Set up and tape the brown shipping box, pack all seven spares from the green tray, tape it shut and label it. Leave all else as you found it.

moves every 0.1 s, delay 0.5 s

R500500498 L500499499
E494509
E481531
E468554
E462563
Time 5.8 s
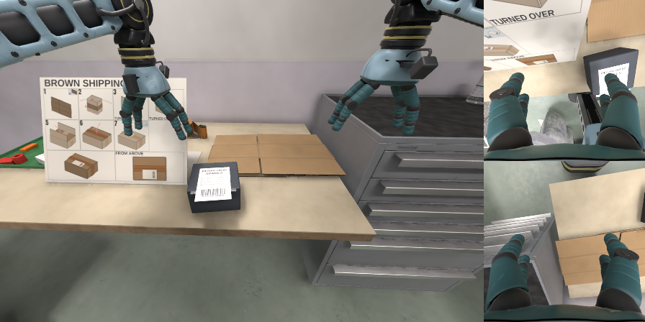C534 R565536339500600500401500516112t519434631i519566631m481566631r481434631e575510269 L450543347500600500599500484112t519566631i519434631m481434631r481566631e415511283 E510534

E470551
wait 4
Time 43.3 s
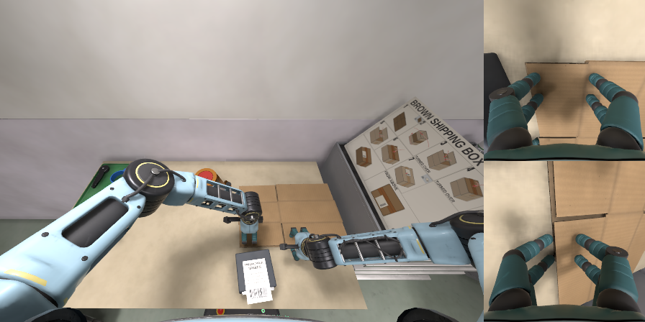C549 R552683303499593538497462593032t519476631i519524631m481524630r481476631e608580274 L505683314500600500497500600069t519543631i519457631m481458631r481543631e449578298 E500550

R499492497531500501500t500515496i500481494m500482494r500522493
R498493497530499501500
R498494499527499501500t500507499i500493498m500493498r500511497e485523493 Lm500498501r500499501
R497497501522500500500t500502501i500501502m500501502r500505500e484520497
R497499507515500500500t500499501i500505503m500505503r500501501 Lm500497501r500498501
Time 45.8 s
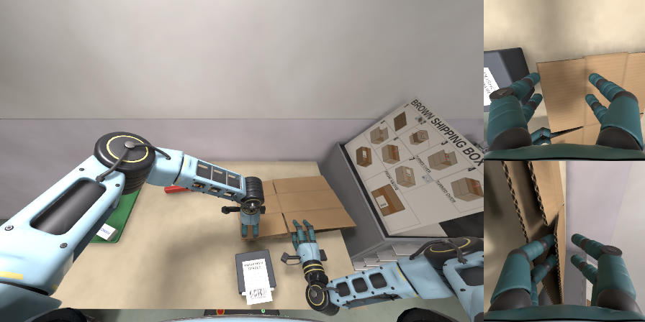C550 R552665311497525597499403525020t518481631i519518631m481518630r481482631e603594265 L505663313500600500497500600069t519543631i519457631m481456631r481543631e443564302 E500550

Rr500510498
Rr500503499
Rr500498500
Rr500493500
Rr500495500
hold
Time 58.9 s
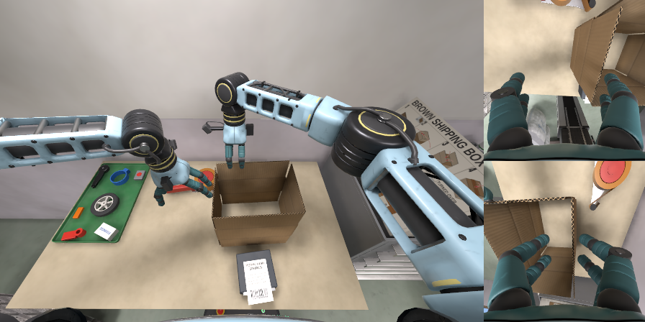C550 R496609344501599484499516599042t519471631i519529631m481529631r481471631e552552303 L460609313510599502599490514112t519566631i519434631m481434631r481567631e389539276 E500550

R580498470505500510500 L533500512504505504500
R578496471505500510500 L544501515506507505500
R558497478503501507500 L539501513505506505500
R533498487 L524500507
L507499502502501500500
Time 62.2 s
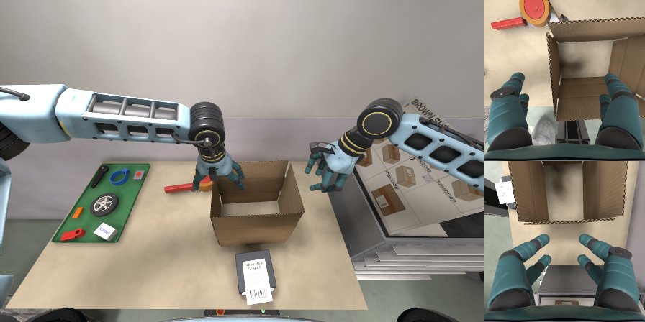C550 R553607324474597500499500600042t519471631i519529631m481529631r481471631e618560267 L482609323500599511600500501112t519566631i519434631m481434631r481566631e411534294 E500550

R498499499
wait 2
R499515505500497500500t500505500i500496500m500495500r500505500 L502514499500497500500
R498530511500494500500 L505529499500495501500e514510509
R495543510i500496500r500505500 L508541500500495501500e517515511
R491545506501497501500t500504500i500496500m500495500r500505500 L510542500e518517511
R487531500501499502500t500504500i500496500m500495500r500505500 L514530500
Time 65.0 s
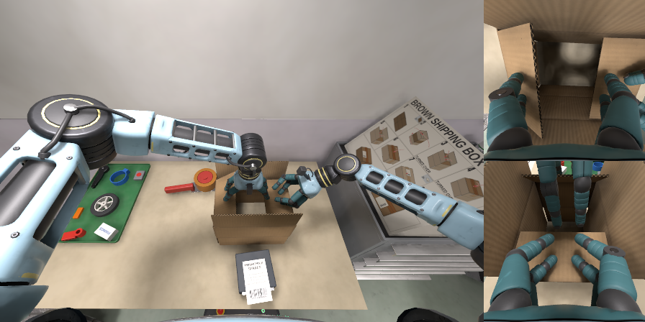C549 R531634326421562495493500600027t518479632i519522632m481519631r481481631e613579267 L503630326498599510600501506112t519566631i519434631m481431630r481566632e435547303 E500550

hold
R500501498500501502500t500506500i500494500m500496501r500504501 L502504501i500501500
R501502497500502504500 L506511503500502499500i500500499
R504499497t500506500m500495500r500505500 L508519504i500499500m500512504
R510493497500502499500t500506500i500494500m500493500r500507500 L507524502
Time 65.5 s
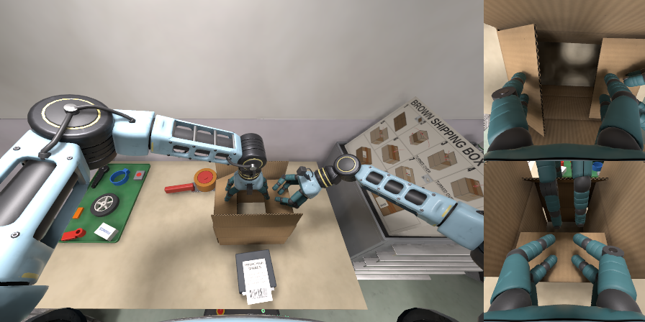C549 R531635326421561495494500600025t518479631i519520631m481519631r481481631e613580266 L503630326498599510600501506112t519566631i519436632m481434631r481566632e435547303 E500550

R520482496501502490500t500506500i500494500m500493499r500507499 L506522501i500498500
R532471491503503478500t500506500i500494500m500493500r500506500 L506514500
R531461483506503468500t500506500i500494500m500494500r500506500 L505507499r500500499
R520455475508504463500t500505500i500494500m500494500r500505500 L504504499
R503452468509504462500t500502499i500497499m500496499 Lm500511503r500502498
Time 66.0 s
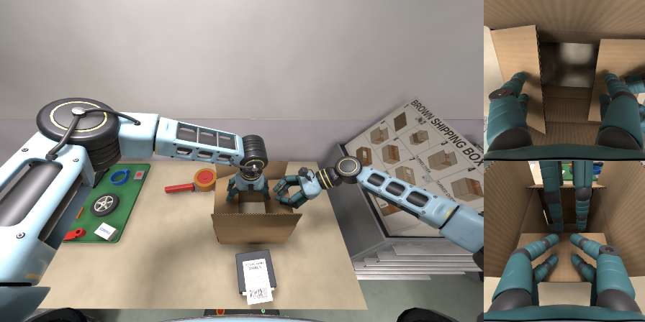C549 R532634326419559496495500600014t518485631i519515631m481518632r481483632e614580265 L504633327498599510600501505112t519566631i519436631m481433631r481566632e437549303 E500550

R490451464510505461500t500509496i500487494m500487494r500513494 L501502499r500503498
R482461464511504464500t500513494i500482491m500482491r500518491 Lm500508502r500504499
R477478467511504470500t500506498i500492497m500493497r500507497 Lm500506502r500504499
R475494469510502477500t500503499i500495498m500496498r500504498e472509545 Lm500505501
R474503472508502481500e466512547 Lm500503501r500503499
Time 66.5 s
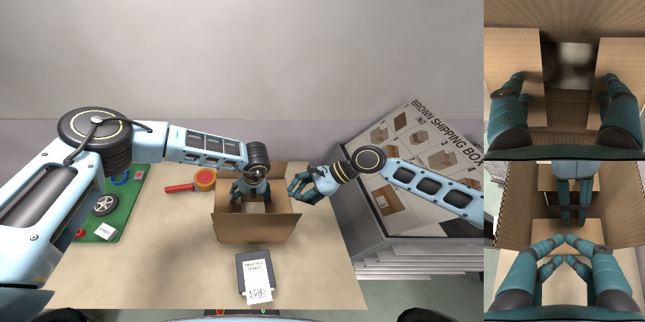C550 R542623321442581503498495600000t518493632i519508632m481508632r481492631e621567260 L506638327498599510600501504112t519566631i519434631m481436632r481564632e440552303 E500550

R478508478506501486500m500496498r500504498
R487512487504500491500t500503498i500495497 Lm500502501
R495514496r500504498 Lm500501500
R499514501502500499500t500502498m500496498 Lm500500501
R500512505503500500500 Lm500499500
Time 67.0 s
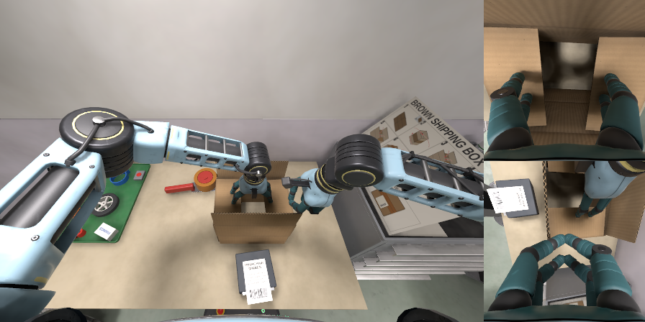C549 R536610307486597520498480598000t518495631i519507631m481506631r481494631e616565271 L507639328499599510600501504112t519566631i519434631m481439633r481566631e440553303 E500550

R500509509504500501500i500496498 Lm500499500
R499508513505500500500t500504499i500493497m500493497r500505498 Lm500499499
R499509518508500500500 Lm500498499
R499512521511500500500t500505499i500492497
R499514524515499501500i500492497 Lm500497499
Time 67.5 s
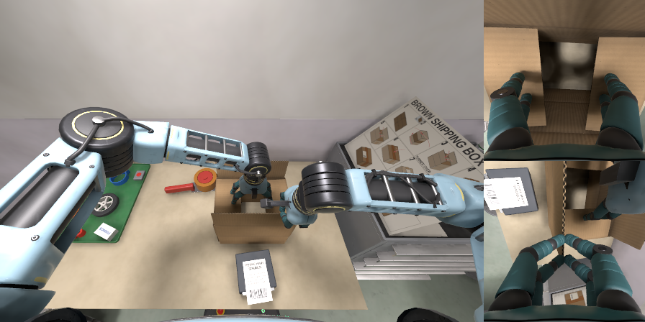C550 R531615302499596526496474596000t518495631i519507631m481506631r481494631e607569281 L507638327499599510600501504112t519566631i519434631m481438632r481566631e440553303 E500550

R499514521514499501500m500492497 Lr500502500
R499510513i500491496m500491496 Lm500497499
Rm500490496r500504499 Lm500497499
Ri500491496m500491496r500505498 Lm500496498
hold
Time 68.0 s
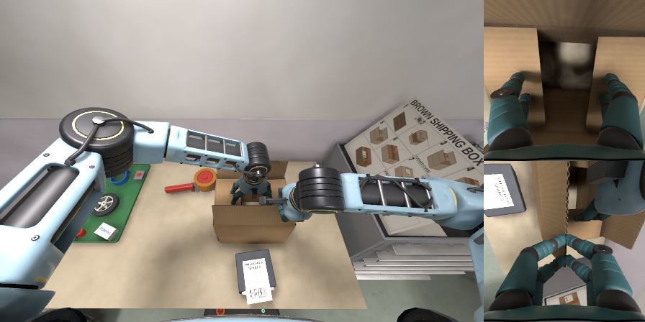C549 R531617309499593536496464593000t518497630i519506630m481506630r481496629e607571281 L507639328499599510600500504112t519566631i519434631m481437632r481566631e440553303 E500550

Rm500491496
Ri500490496r500506498 Lm500496499r500502499
R499502501 L498499500
R499504503502500500500 L495484505r500502498
R498506506505500500500i500490496 L491467511501500500500
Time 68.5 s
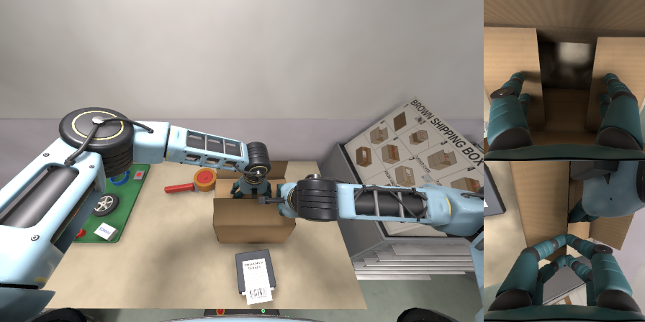C549 R531620314498588547496453588000t518496631i519507631m481507631r481496629e607572279 L507638328499599510600500504112t519566631i519434631m481435632r481566632e440553303 E500550

R498509507506500501500 L488454515504500500500m500499499
R498512508507500501500 L486448515508500500500m500501500r500499500
R498517507508500501500t501505498 L485446514516500500500m500502501r500499501e484462494
R498521507508500500500 L484448516523500501500m500502501
R499523505507500500500i500489496 L488457527525500501500r500499501
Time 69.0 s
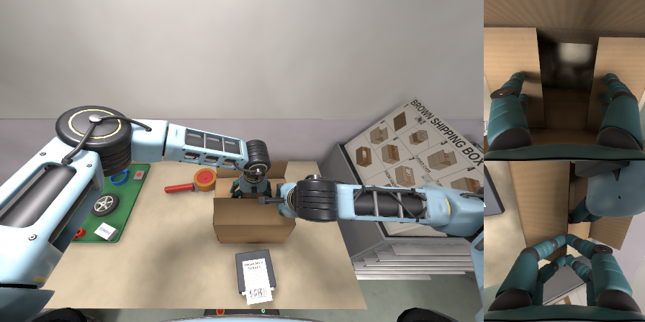C549 R531620315498588548496452587000t518496631i519508631m481507631r481496630e607573279 L506636329499599510600500505112t519566631i519434631m481432631r481567631e439552303 E500550

R500522503505500500500t500506497i500488495m500488495r500508497e499507497 L493468540522500501500
R500521501501500500500t500505498i500488495m500489495r500507497 L497482549518500501500
R500521500497500500500 L498493552516500501500
R500520499493500500500t500505497i500487494m500487494r500508496 L498507547514500501500
R500518499490499500500t500506497i500486494m500486494r500509496 L498518539511500501500
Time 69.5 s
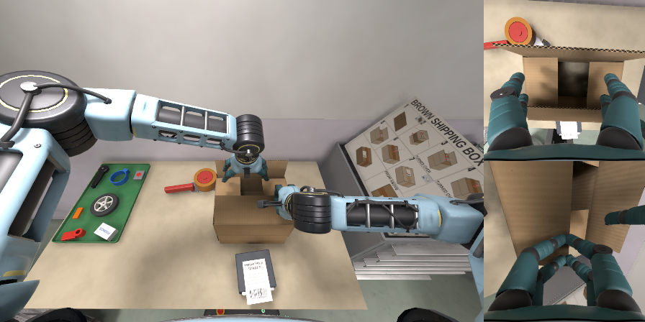C549 R531626318498582558497442582000t518497631i519508632m481508631r481496630e607575278 L501614336499595531600500504112t519566631i519434631m481433631r481567631e432538301 E500550

R500515499489499500500t500507497i500484493m500485493r500510495 L499528519
R500511499490500500500t500508496i500483492m500484492r500511494 L499532500
R500507498493500500500i500482491m500482491r500512494 L499525480500500500500
Rt500509495i500480490m500481490r500513493 L500513469498500499500
Ri500479489m500480489r500514493 L500506463496500499500e496495499
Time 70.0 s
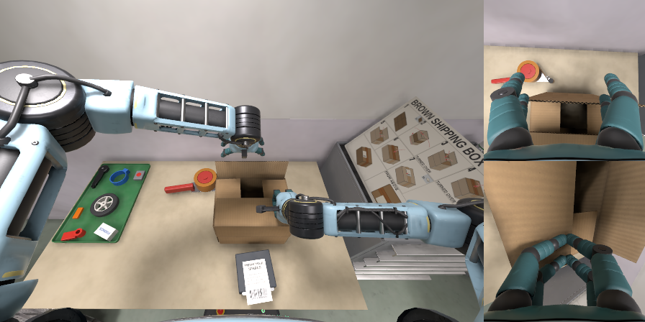C550 R531634319498582556497443582000t518497630i519508632m481508632r481497630e606578277 L499609357497585553600500505112t519566631i519434631m481433631r481566631e433535300 E500550

Rt500510495i500478488m500479488r500515492 L501506462494500500500
Ri500477487m500477487r500516491 L501511464492500500500m500501500
R500504501t500511494i500476487m500476487r500517491 L501516466489500500500
Rt500512494i500475486m500475486r500518490 L501522470487499499500
Rt500513493i500474485m500474485r500519489 L501528474486499499500
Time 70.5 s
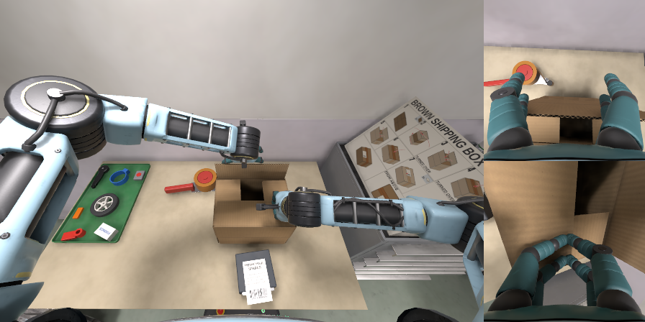C550 R531637319497588548497452588000t518498629i519508632m481508632r481498629e606578278 L499618354497583556600500504112t519566631i519434631m481433631r481566631e435540302 E500550

Ri500473484m500473484r500520488 L501534482486499499500
Rt500514492i500471483m500472483r500521487 L500535489487499499500
Rt500515492i500470482m500471482r500522486 L500527495
Rt500516491i500469481m500470481r500523485
Ri500468479m500469479r500524484 L500506500498500500500m500502501
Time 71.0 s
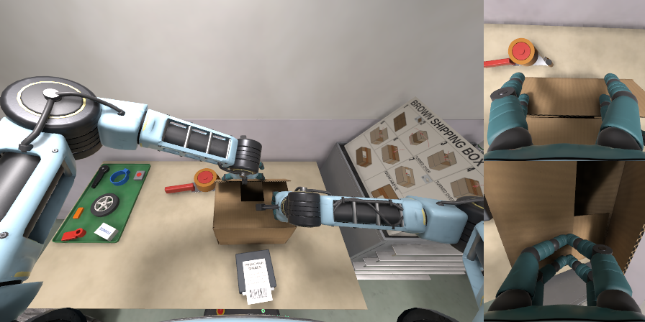C549 R530637319497588547496453588000t518498629i519508632m481508632r481498629e606578278 L500624340498590544600501504112t519566631i519434631m481434631r481566631e434540302 E500550

Rt500517490m500468479r500524483
Rt500517489i500467477m500467477r500525482
Rt500518488i500466476m500466476r500526481
R503494496t500514491i500470480m500470480r500522485 L500492502t500488500i500511500m500513501r500488500
R506477490t500498498i500488492m500488492r500504496 L500476507i500512500
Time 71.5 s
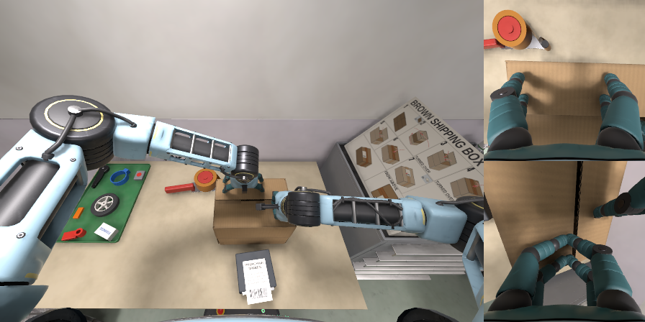C549 R530637319497588547496453588000t518499629i519508632m481508632r481498629e606578278 L500635336499595532600500504112t519566631i519434631m481433631r481566631e435547303 E500550

R510461489497504502500t500480502i500511499m500512499r500482502 L495461506499495497500t500489499m500513500r500488500
R512451493491512507500t500477502i500521500m500521500r500475502e515476496 L487455498496487492500t500489500i500510499m500512500r500488500
R513449502483521514500t500478503m500520501r500477503e514473496 L477454486493476484500t500488500i500510499m500512500r500489500
R513447511476530520500t500488501m500517501 L467456475489467478500t500487500i500511500m500512500r500488500e439485481
R512452517475525520500m500507500 L461458469487461474500t500495500i500511500m500512500r500489500e430488472
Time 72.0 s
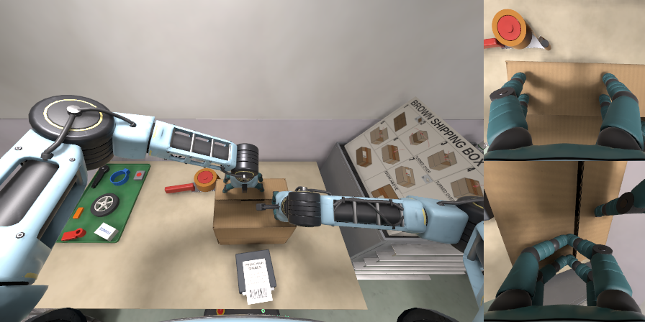C550 R531636318497588547497453588000t518498629i519508631m481508632r481498628e606578278 L500633336499595530600500504104t519560632i519439632m481437631r481563631e435547303 E500550

R511461519480510516500m500502500 L459460465485458473500t500495500i500505500m500505500r500496500
R511474519488487509500 L463464467481458474500i500504500m500505500r500495500
R511486518496467503500 L468468472477458476500t500496500i500505500m500505500r500495500
R511494517502453499500 L474472478474459477500t500487498i500520497m500521497r500479497
R511498517505447497500 L476475481472460478500t500495500i500507500m500507500r500493500
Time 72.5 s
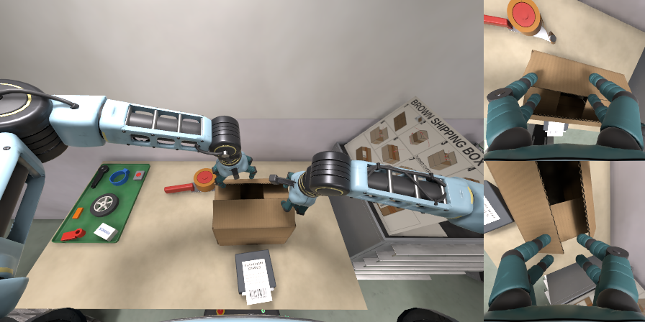C550 R536616318492595530526473593038t518472631i519527631m481528631r481474631e611568275 L492615332509597524593483533070t519541631i519455631m481455631r481545631e420539298 E500550

R511500517506445497500 L477476481471460477500t500503500i500498500m500497500r500503500
R511500516507445497500 L476476481471460477500r500509501
R510500516507445497500e492498511 L480480484476468481500
R510499516507445496500e490498513 L488487490485480489500m500497500
R510499516507444496500e488498515 L496495495493492495500
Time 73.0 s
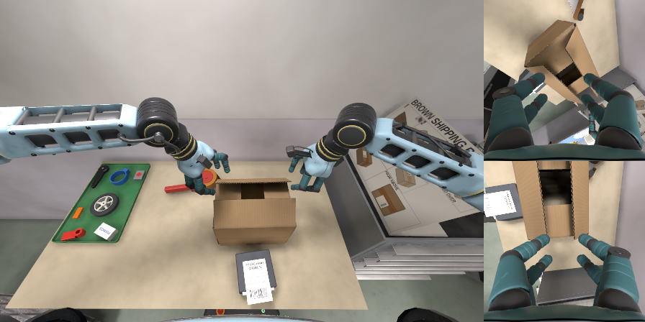C550 R541608326478597511495488599041t518471631i519528631m481528631r481472631e614564274 L479600320535593510545474585048t519532630i519468631m481469630r481531631e393539282 E500550

R511500517506444496500e487498516 Li500499500
R511501517506444496500 L501500500
R511500516507445496500
R510499515507445496500
R510499515507445496500
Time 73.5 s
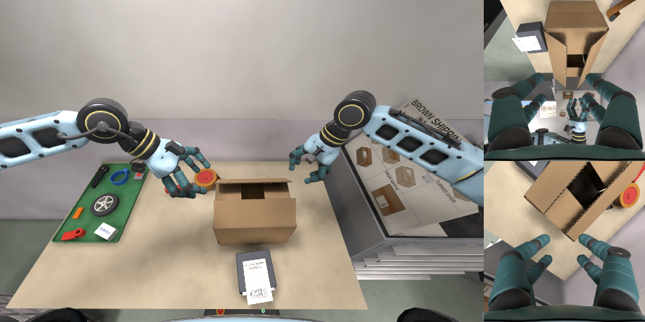C549 R546608333477597501424482562041t518471631i519528631m481528631r481472631e612564278 L472592313557582502497499600059t519538631i519463631m481462631r481537631e380545266 E500550

R509500515507445496500
R510500516507445496500
R510500516506445496500e490492510
R510499515506444496500
R510499515507444496500
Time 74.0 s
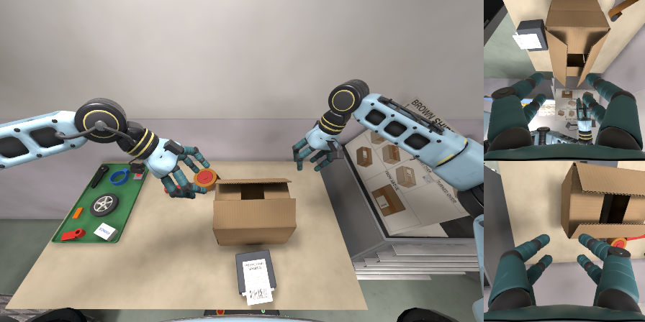C550 R550608340485599494403484484041t518471631i519528631m481528631r481472631e606563283 L472592313557582502496501600060t519538631i519462631m481462631r481538631e379545265 E500550

R510499515507445496500
R509499512506455497500
R506500507504472498500
hold
hold
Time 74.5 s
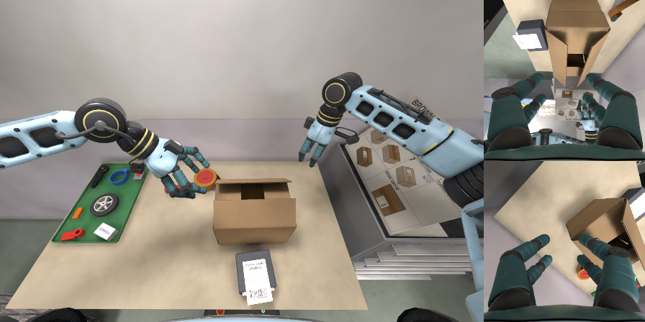C550 R555608348495600494447493416041t518471631i519528631m481528631r481472631e602561288 L472592313557582502496501600060t519538631i519462631m481462631r481538631e380545265 E500550

hold
R500499498
hold
hold
L499500499
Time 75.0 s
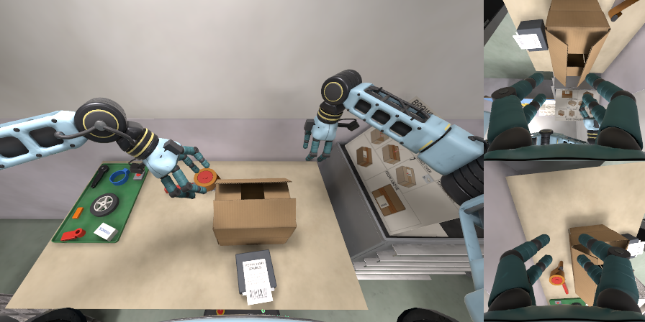C550 R557608352500600500493500400041t518471631i519528631m481528631r481472631e600560289 L472592313557582502496501600060t519538631i519462631m481462631r481538631e380545265 E500550

L499500498
hold
hold
R501499498
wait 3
B501505502
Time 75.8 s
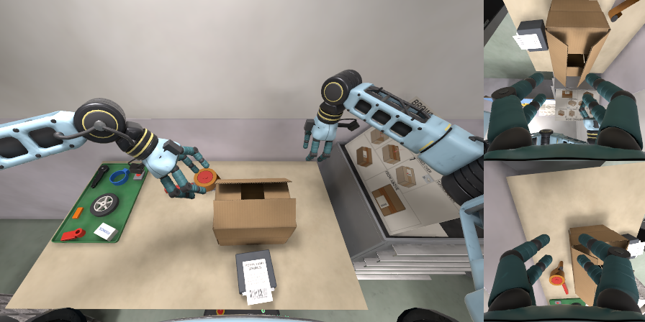C550 R557608352500600500493500400041t518471631i519528631m481528631r481472631e601560289 L471592313557582502496501600060t519538631i519462631m481462631r481538631e379545264 E500550

B502513506
B503523509
B503532513
B504540517
B505547520
B506553522
